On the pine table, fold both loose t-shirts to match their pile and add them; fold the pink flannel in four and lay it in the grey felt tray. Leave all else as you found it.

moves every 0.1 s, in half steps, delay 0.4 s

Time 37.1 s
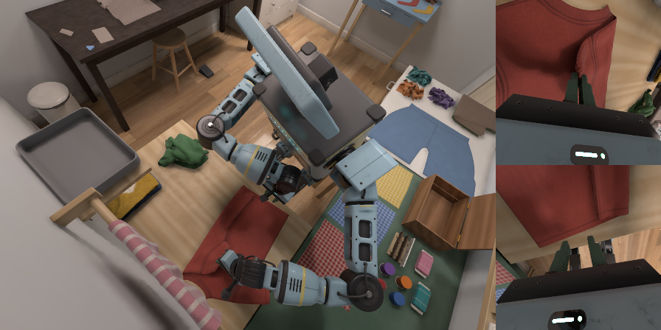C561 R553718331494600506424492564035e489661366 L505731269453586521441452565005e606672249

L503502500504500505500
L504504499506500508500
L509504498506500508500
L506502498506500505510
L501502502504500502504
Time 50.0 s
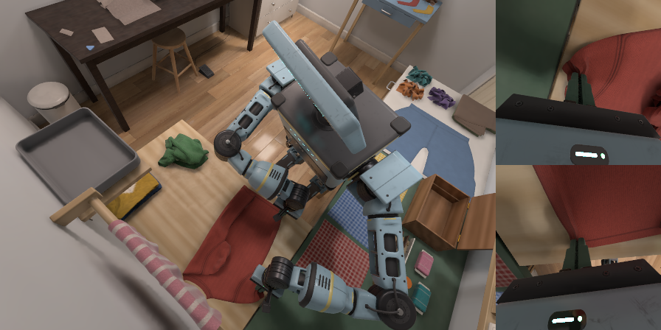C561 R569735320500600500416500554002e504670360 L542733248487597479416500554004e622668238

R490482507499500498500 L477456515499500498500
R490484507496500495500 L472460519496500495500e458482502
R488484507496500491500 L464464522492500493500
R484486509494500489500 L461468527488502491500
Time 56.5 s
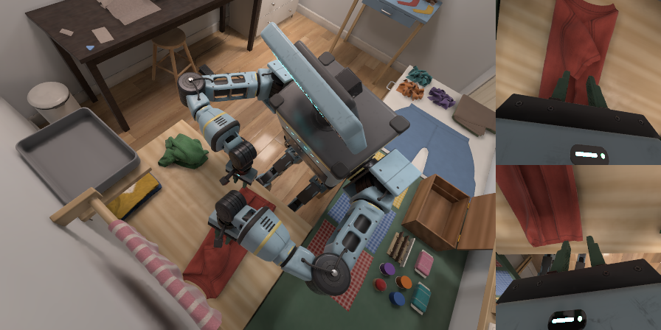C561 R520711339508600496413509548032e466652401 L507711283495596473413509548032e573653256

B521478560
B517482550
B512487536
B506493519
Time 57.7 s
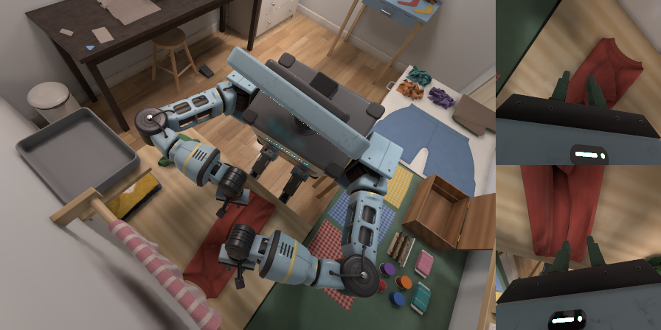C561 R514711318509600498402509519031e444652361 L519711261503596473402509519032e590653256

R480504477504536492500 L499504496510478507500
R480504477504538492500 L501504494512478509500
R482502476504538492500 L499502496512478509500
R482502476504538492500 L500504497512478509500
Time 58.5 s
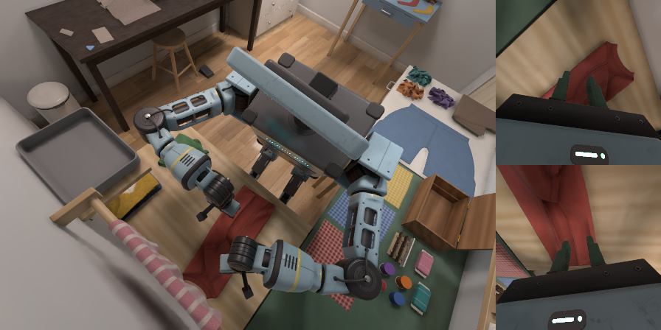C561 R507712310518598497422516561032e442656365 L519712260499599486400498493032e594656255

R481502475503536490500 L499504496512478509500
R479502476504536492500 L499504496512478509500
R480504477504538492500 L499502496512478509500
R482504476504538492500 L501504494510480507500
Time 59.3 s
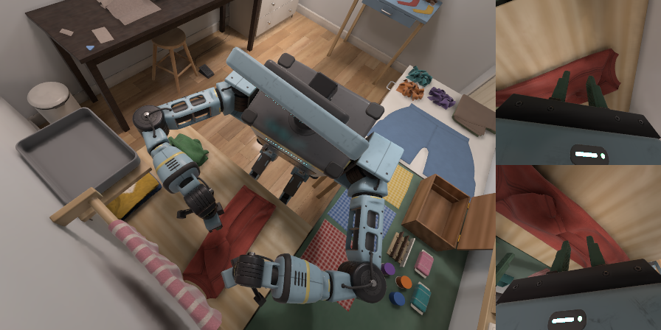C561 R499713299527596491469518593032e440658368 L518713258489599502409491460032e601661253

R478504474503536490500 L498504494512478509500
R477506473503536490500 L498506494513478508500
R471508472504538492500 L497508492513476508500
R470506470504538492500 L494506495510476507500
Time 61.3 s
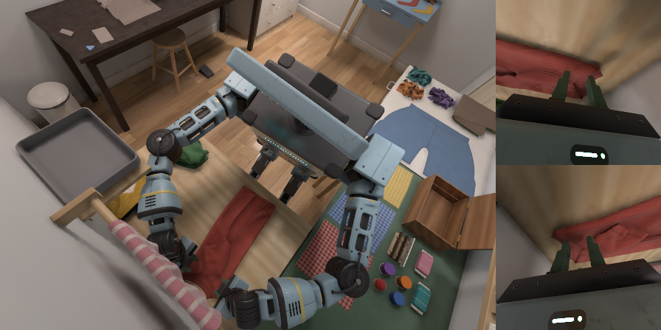C561 R480729264534592481555497583031e454668351 L505729248469592524445503416032e596675258

hold
R498508497 L495506496
R496514491 L491514492
R494518489 L490518493
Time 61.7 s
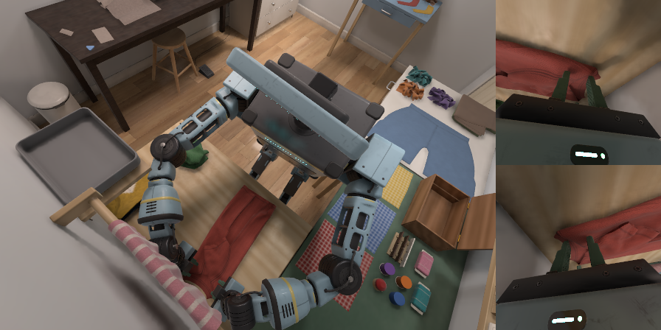C561 R480730263534592481555497584031e456669349 L504731247469592524445504416032e593675258

R497516490 L492518493500500500497
R499514496 L495514496
R499510498 L499510498
R500508500 L500506500
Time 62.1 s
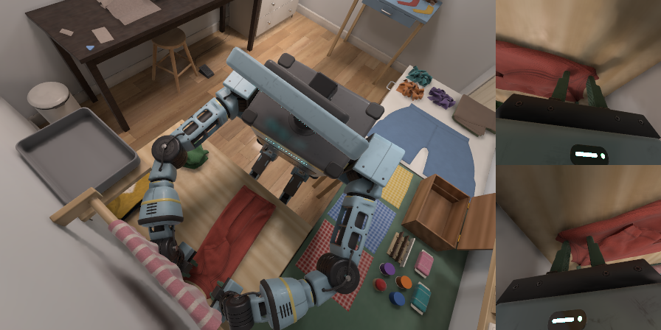C561 R480733261534592481555497584031e457670348 L503733246469592524445504416032e591676260

R502506499 L500506500
hold
R500504500 L500506500500500500503
hold
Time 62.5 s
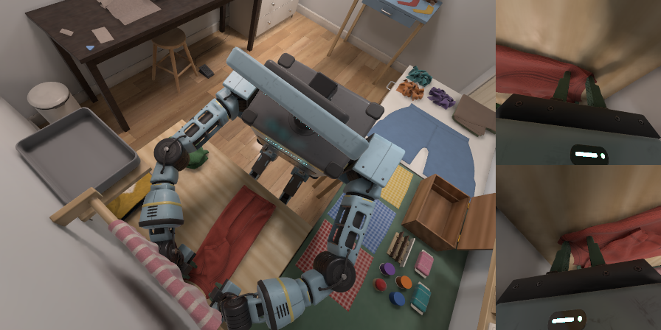C561 R479735261534592481555497584032e459671347 L502735246469592524445504417030e590677260

hold
L500506500500500500497
hold
L501506502500500500490
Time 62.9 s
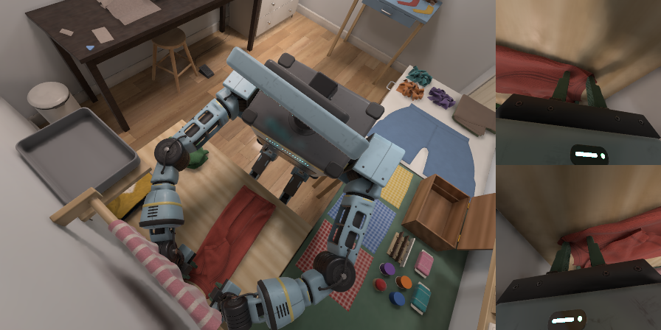C561 R479735261534592481555497584032e459672347 L502735245469592524445504417032e590677260

hold
L502506499499500498510
hold
hold
L500506500500500500500
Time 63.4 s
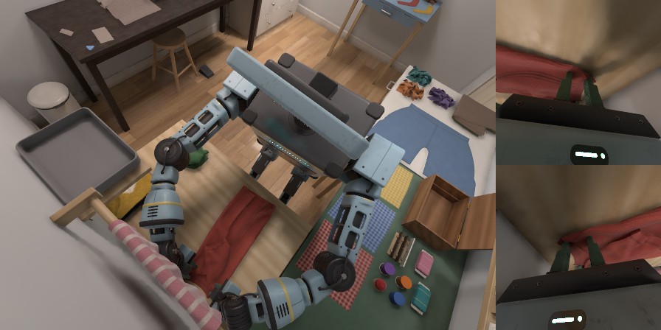C561 R479735261534592481555497584032e459672347 L502735246469592525445504417022e590677260

hold
R500504500502500499494 L500506500500500500490
L501506502500500500490
R501504502500500500494 L503506500500500500490
R502504503 L503506500500500500492
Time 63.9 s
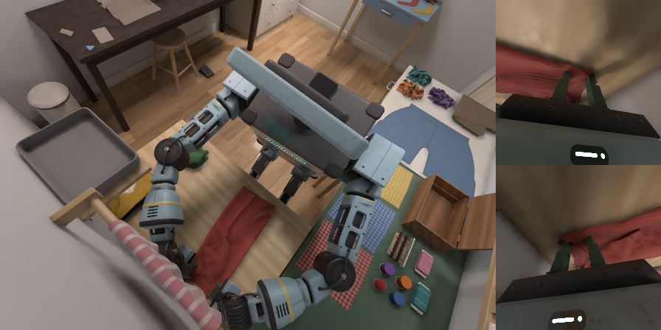C561 R479735261534592481555497584032e459672347 L502735245469592524445504417032e590677260

R502504503500500500495 L502506503500500500490
R504504505 L502506503
R502506506500500500495 L504508502499500498497
R502506506 L504508505
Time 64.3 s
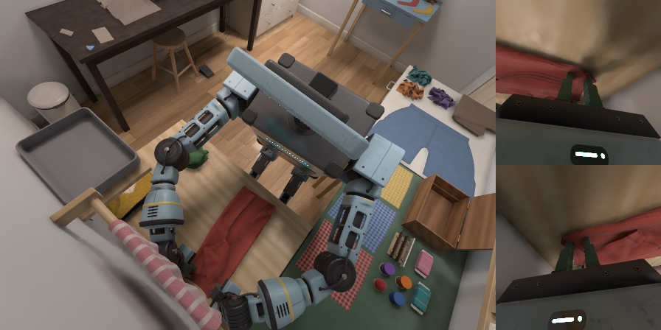C561 R480735261535592481555497584020e458672347 L502735246469592525445504417015e590677260

R502506506500500500496 L504508505500500500497
R503506508
R502506506 L504508502
hold
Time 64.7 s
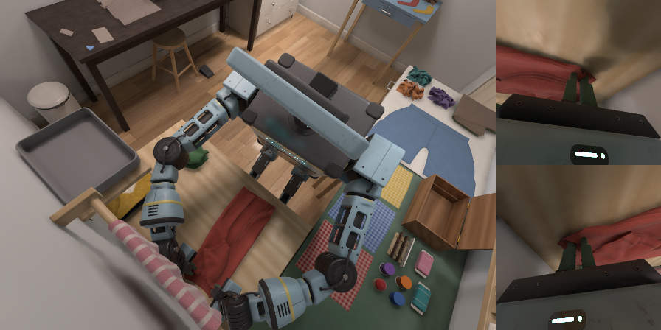C561 R480735262535592481555497584011e457672348 L503735247469592524445503417008e591677260

hold
L504508502500500497490
R502506503
hold
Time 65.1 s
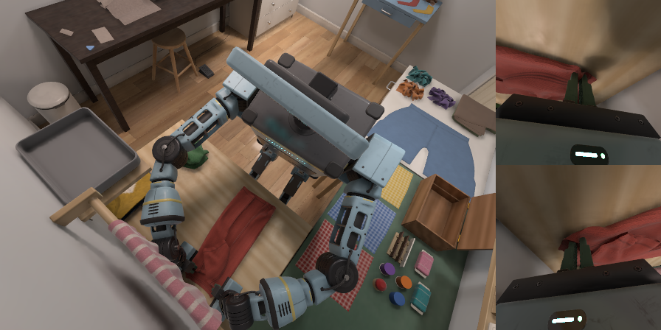C561 R481735263535592481555497584007e456672349 L503735247468592524445503417005e592677260

hold
R500506503
L501508502
hold
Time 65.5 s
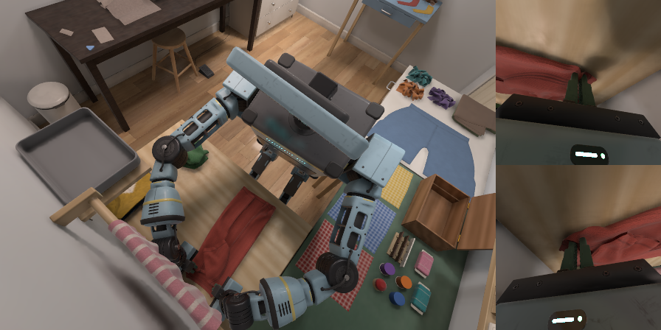C561 R481735263535592481555497584007e456672350 L503735247469592524445503417004e592677260

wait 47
R501494504500500503500 L504496505498500501500
R503482508498500504500 L506482505495500504500
R504466509494502505500 L506468505494500505500
R504458509492500506500 L506460508491500504500
R503454510492500506500 L507456510491500504500
R506456511492500506500 L507456510492500506500
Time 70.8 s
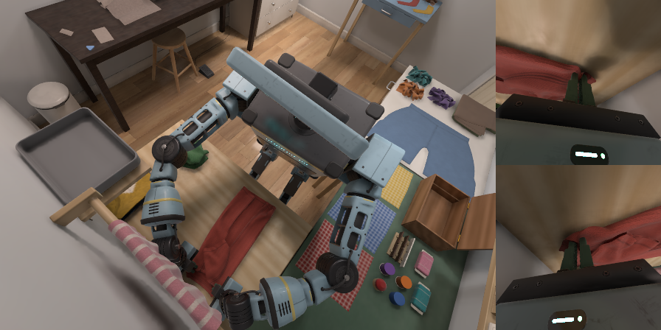C561 R481734264534592480555498584007e455671351 L503734248468592523445502417004e594677259

R508458514491500504500 L510458513492500506500
R511460517491500504500 L512460513492500506500
R512460519492500506500 L513460518492500506500e529476488
R515460519492500506500 L513458520492500506500
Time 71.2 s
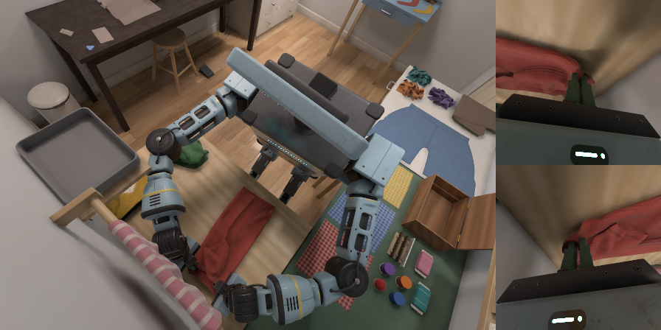C561 R482725266530592475555505583007e450666355 L505725250465592517445495417004e600673256

R515464519492500506500 L515460519491500504500
R511458517489500506500e485472519 L516464521491500504500
R507450515489500506500 L514468522494500505500
R501496502500500500500 L499506498502500499500
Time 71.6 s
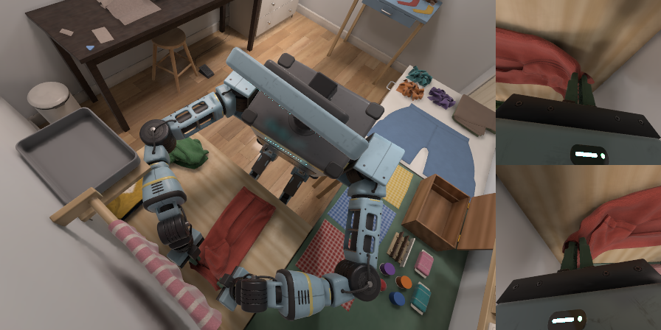C561 R485717269526591469555513583007e445662360 L507716253461591511445487417004e606669254

L494520489505500496500
L499512498
R500498500
hold
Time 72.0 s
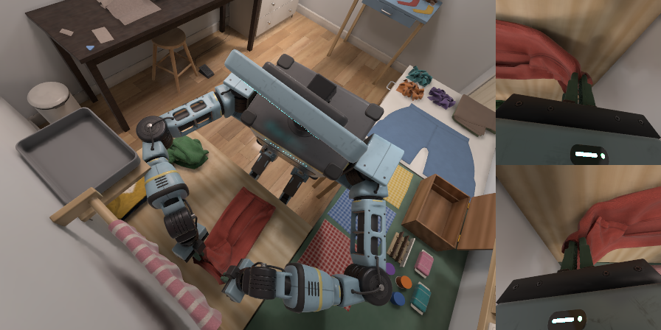C561 R487716272525591468554514583007e445662361 L509710256458590507446481418004e608667253

hold
B498500501
B489500501
B477500500
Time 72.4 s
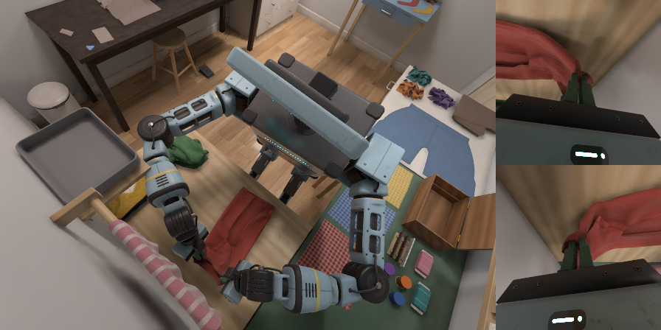C561 R487716272525591468554515583007e445662362 L509713255459591509446484418004e607668253

B464500500
B452499500
B444499500
B439499499
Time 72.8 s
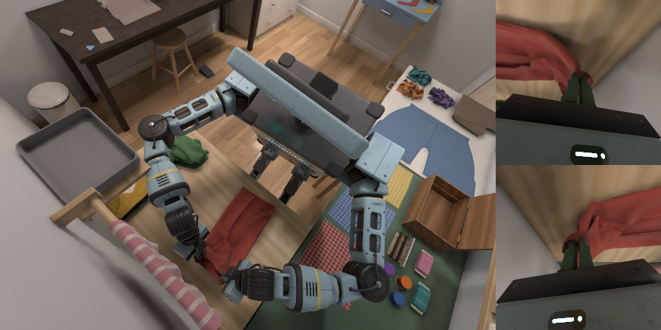C561 R489716275525591468554514583007e447662365 L511713258460591509446484418004e610668257

B436499499
B436499500
B440499500
B446499500
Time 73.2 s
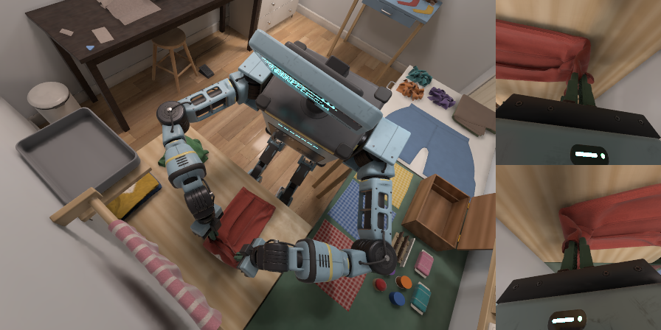C561 R502716295525591468554514583007e460662384 L524713278459591509446484418004e623668276

B454500500
B465500500
B478500500
B490500500
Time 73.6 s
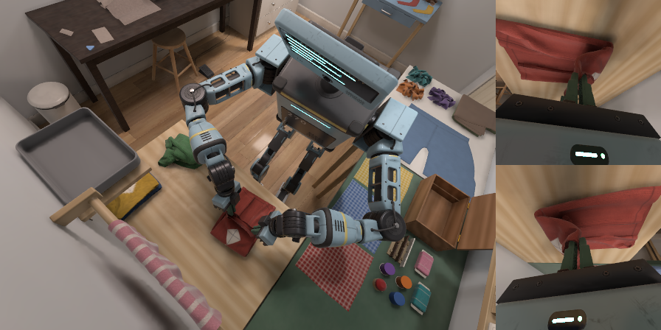C561 R517715317525591468554515583007e474662406 L538713300459591509446483418004e637668298

hold
hold
hold
hold
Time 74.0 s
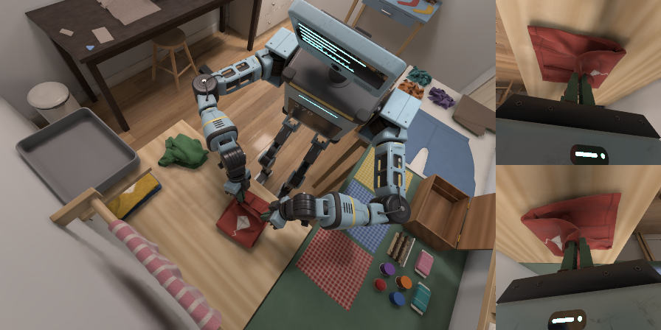C561 R523715326525591468554515583007e480662415 L545712309459591508446483418004e643668307

hold
hold
hold
hold
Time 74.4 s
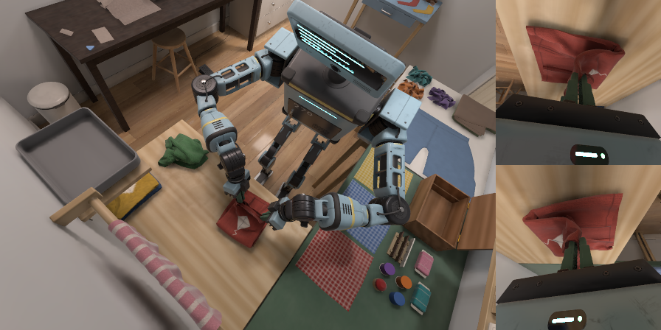C561 R523716326525591468554515583007e480662415 L544713309459591509446484418004e643668307

R504506505492500506500 L505508506492500506500
R506512511483500511500 L508518511483500511500
R508518514477500515500 L514524515478498514500
R509520516473502518500 L513524518477498515500
R511520514474500515500 L513528518475500517500
R511520514474500515500 L512528516476500518500
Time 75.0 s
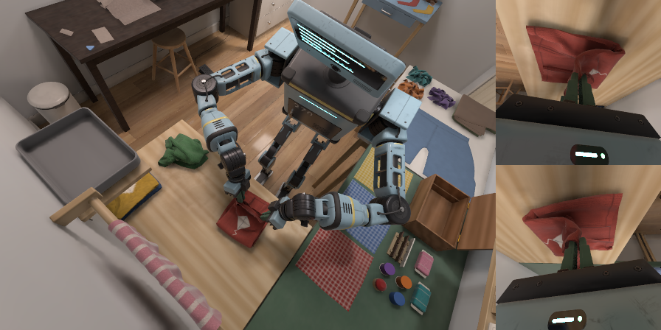C561 R523717326522591464553519582007e479662417 L545714310457590505446479419004e646669307

R508520514477500515500 L511526514479500516500
R510522513480500513500 L510524513480500513500
R504520509481500512500 L507524510481500512500
R506520508483500511500 L506522508484500512500
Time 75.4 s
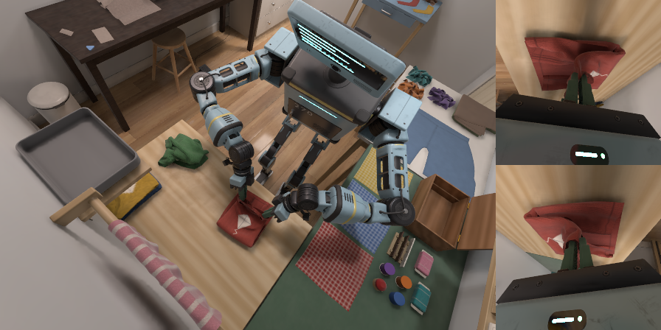C561 R525721330512584447550541576007e476666424 L548720313447584489450459424004e653674308

R506518508486500511500 L505520506486498511500
R506520508487500510500 L505520506486498508500
R503518508489500508500e503520510 L505520506488500507500
R502516506489502506500e503518508 L505518506489500508500
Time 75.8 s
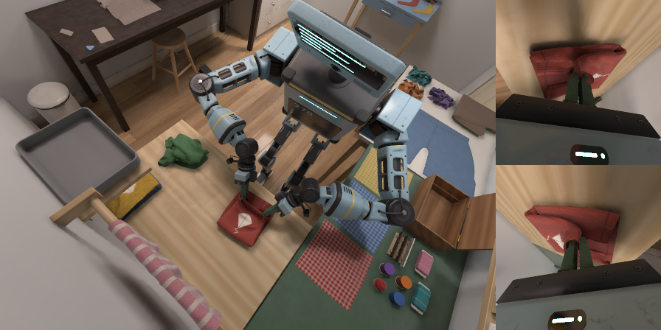C561 R527725332504576435545557569007e476673428 L549725316439576478454443431004e658680310

R502514503491502504500 L504514505490500507500
R504512505494500505500 L502510503494500505500
L501506502
R500502500498500501500 L500502500498500501500
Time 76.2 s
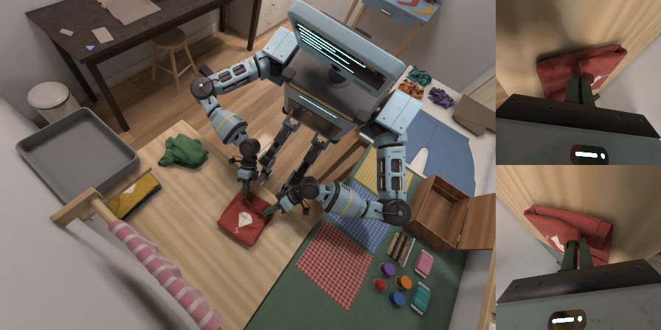C561 R528729334500569428541566563007e477677430 L550729317434570471458434437004e660685312

R500500500
hold
hold
hold
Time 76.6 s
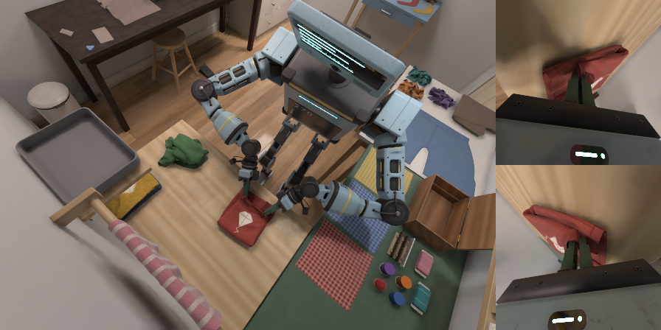C561 R528731335498566425540569560007e477680431 L551731318432566468461431440004e661687313

hold
L500502497
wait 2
L500500500
hold
R501500502 L501500502
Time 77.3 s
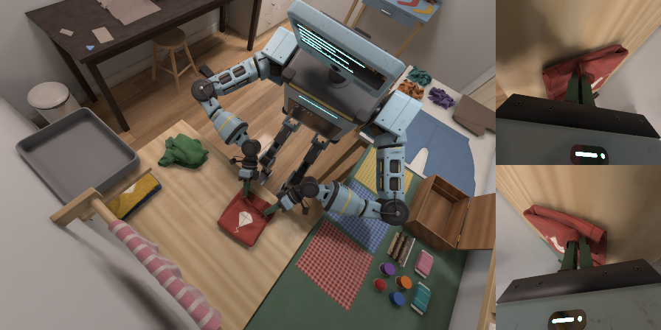C561 R529731335498566425540569560007e477680431 L551731318432566468461430440004e661687313

R504502505 L503502508
R504502509 L507502510
R504502509 L507502510
R504502505500500500503 L505502506500500500510
R501500502 L501500502500500500506
R498496497500500500510 L498498497500500500507
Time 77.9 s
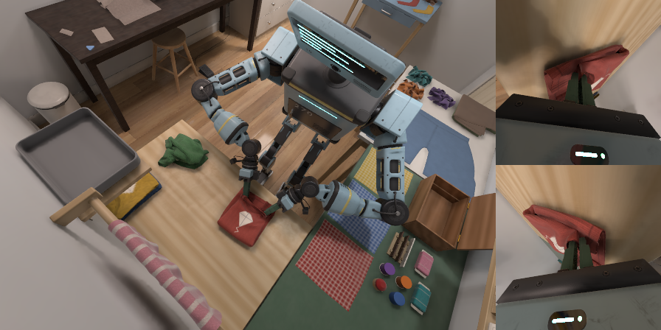C561 R529731336498566425540569560007e477680431 L552731319432566468461430440004e661687313

R495494494 L495494494
R497494492500500500509 L494492492500500500512
R497492492 L494492492
R495492494500500500509 L495492494500500500509
